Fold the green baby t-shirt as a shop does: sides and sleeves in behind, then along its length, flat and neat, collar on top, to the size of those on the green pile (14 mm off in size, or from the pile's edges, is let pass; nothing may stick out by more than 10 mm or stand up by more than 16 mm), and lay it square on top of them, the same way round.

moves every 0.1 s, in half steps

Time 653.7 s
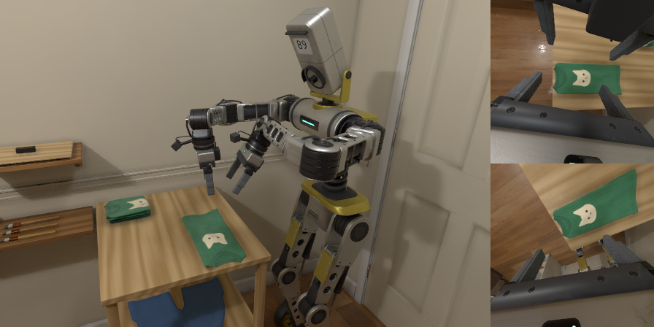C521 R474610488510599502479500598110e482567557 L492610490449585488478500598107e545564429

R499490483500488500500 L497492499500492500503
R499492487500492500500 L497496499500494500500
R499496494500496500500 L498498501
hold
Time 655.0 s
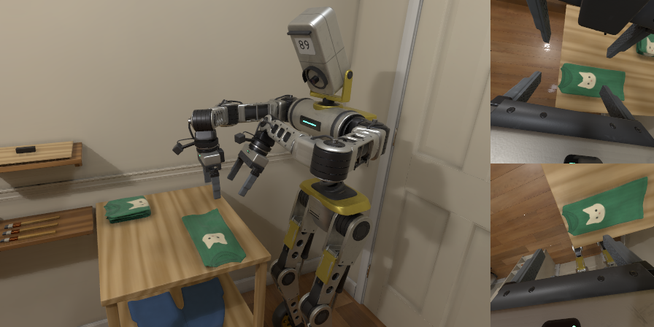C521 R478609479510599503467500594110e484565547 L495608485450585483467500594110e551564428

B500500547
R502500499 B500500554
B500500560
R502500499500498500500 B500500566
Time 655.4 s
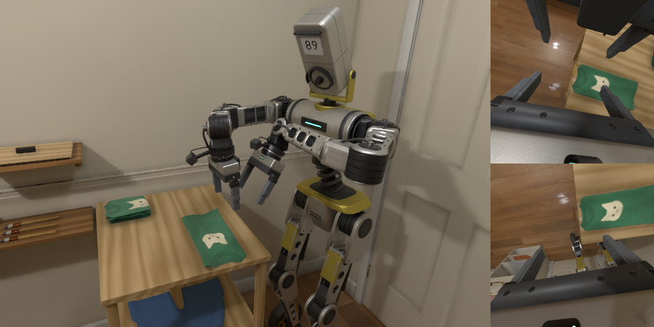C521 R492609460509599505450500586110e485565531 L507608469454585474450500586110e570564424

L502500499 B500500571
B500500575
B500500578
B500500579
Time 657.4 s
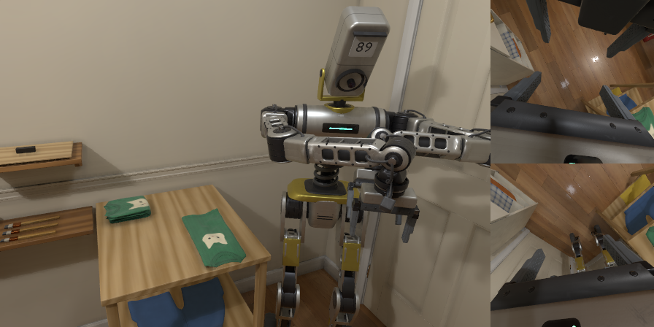C521 R583609420502599510402500520110e528565461 L587609438489585449402499521110e664564457

B472500500
B459500500
B449500500
B443500500
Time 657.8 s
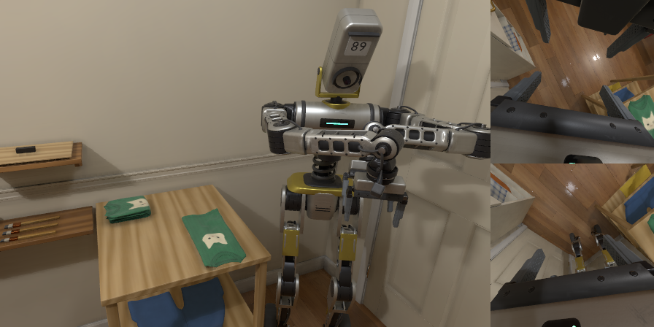C521 R585609440502599510402500520110e529565478 L588609457489585449402500521110e666564473

B440500500
B441500500
R500500500500502500500 B445500500
R499500498 B452500500
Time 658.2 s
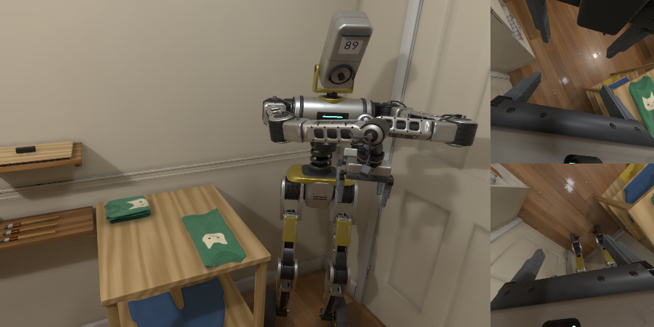C521 R587608466502599510402500520110e531565503 L591608483489585448402500521110e668564499

B463500500
B476500500
B489500499
B498500496
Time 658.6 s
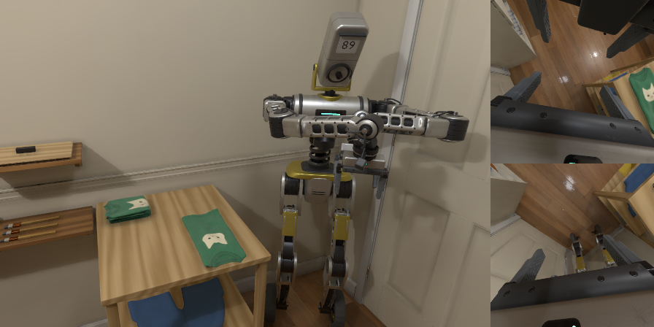C521 R587608475502600510402500521110e532565515 L591608492489585448402500521110e669564511

B501500488
B501500478
B500500468
R498500501 L498498501 B499500459
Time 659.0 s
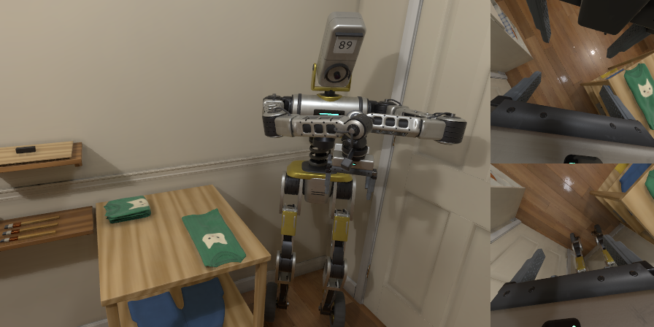C521 R580608474503599510404500527110e527565518 L585608492486585449404500527110e663564506

B499500451
R498500501 L498500501 B500500443
R498500501 B500500437
L498500501500502500500 B500500431
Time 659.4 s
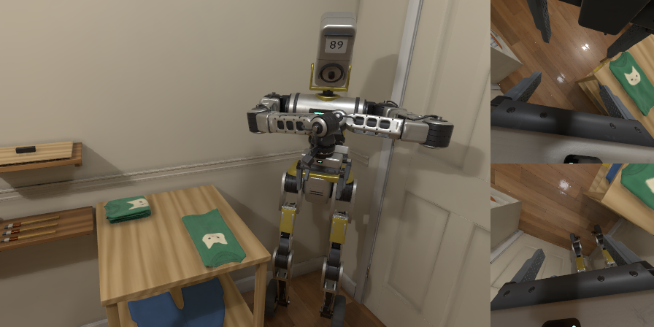C521 R556609478504599509411500545110e514565530 L564608494476585453411500545110e646564494

L498500501 B500500427
B500500423
B500500421
B500500421
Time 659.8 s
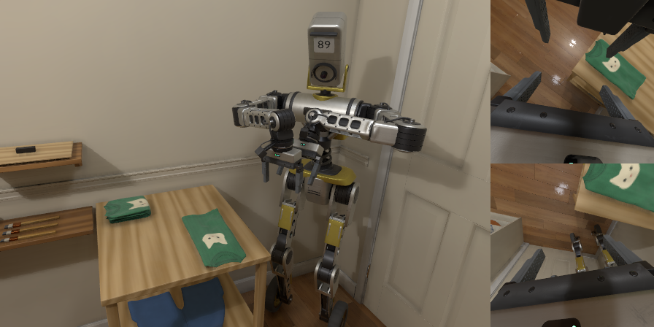C521 R528609489507599508424500565110e501565549 L540608503465585461425500566110e621564483

B500500422
R500500500 B500500423
B500500426
B500500431
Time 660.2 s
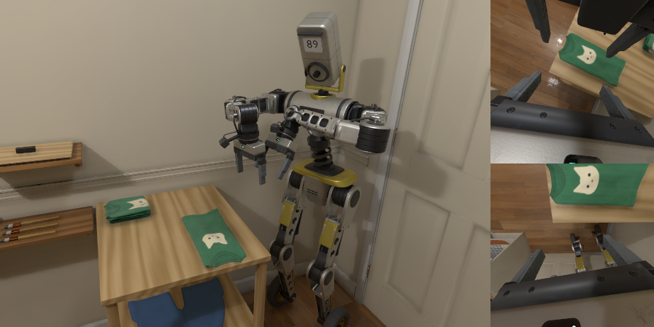C521 R507609504508599506439500579110e492565571 L522608515458585468440500580110e593564478

B500500437
B500500443
B500500450
B500500458
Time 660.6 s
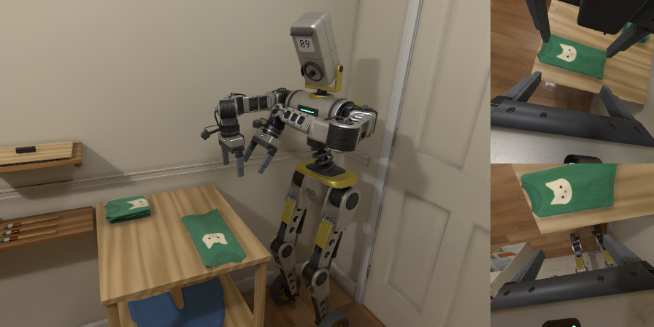C521 R492609519509599505454500589110e488565588 L508608528453585476455500589110e572564479

R502500499 L502500499 B500500468
B500500477
L501500497 B500500487
R501500497 L501500497
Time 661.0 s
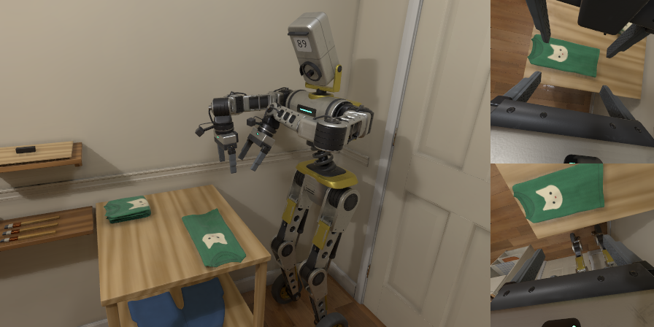C521 R486609527509599504461500592110e488565595 L503608534451585480462500592110e563564481

hold
hold
hold
hold
B507500500
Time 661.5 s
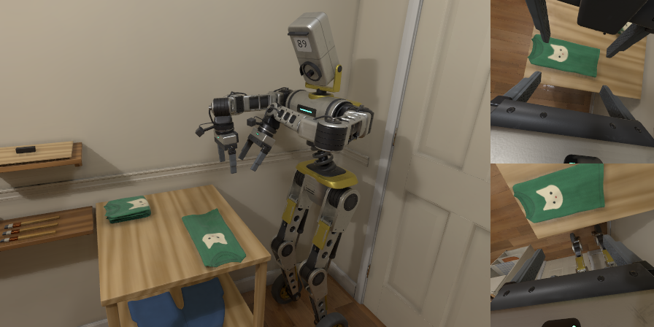C521 R487609526509599504461500592110e488565595 L503608533451585480462500592110e563564480

B521500500
B537500500
B547500500
B550500500
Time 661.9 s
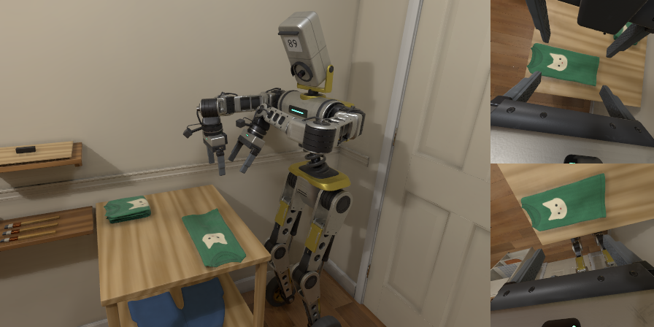C521 R477608521509600504461500592110e476565588 L494608528451585480462500592110e551564473

B545500500
B534500499
B518500499
hold
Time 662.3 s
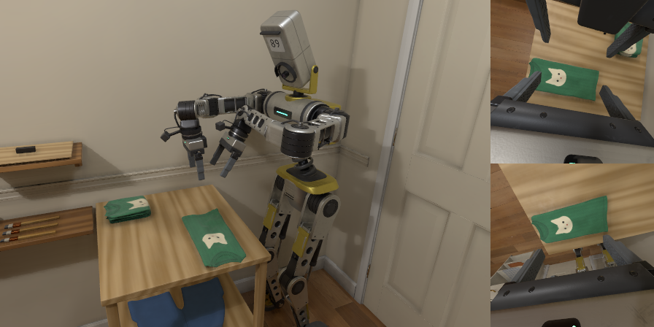C521 R460609512510599504461500592110e463565580 L477609518451585480462499592110e538564466

hold
hold
hold
hold
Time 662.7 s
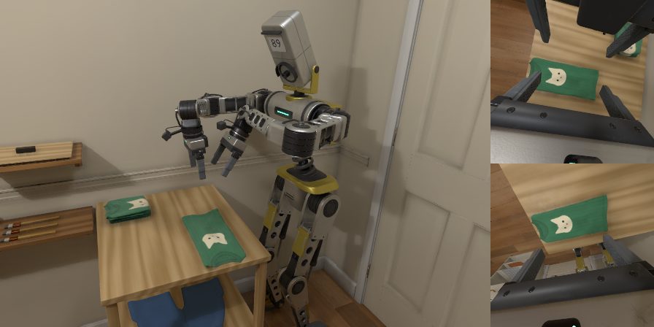C521 R462609512509599504461500592110e463565581 L478608519451585480462500592110e538564466

hold
hold
R500504500 L500504500
R500512500e500510500 L500512500e500510500
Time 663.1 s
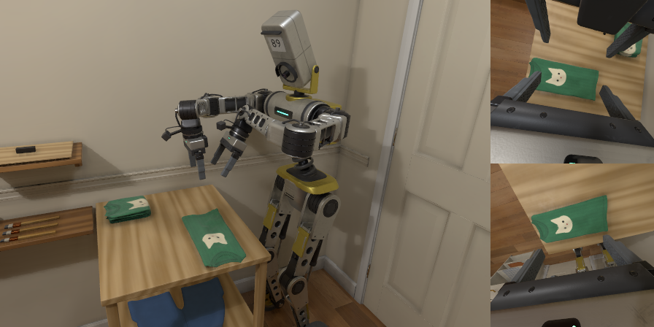C521 R462609512509599504461500592110e463566581 L478609519451585480462500592110e538564466

R500522500e500522500 L500522500e500522500
R500530500e500532500 L500530500e500532500
R500538500e500540500 L500538500e500540500
R500548500e500546500 L500548500e500546500
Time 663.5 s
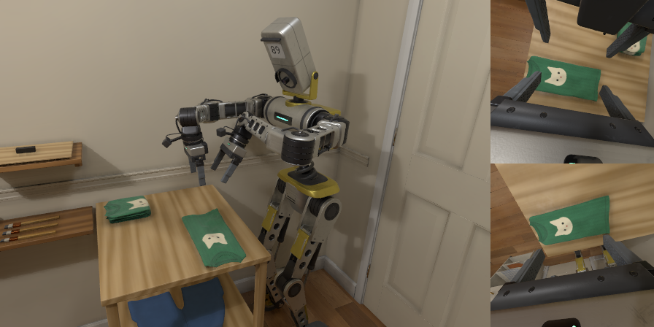C521 R462614512509599504461500592110e463572581 L478614519451585480462500592110e538571466

R500556500e500552500 L500556500e500552500
R500550500e500548500 L500550500e500548500
R500546500e500544500 L500546500e500546500
R500542500e500544500 L500542500e500544500
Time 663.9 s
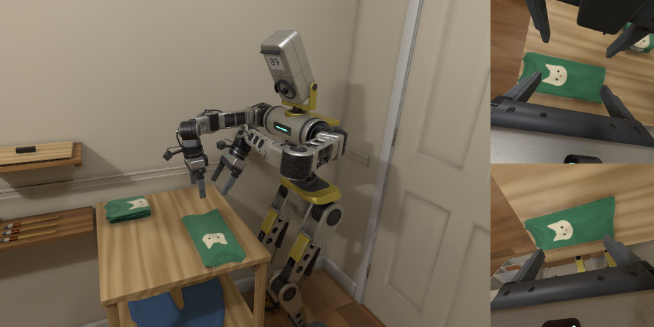C521 R462627512509599504461500592110e463583581 L478627519451585480462500592110e538581466

R500546500e500546500 L500546500e500546500
R500546500e500546500 L500546500e500544500
R500544500e500544500 L500544500e500544500
R500542500e500542500 L500542500e500542500
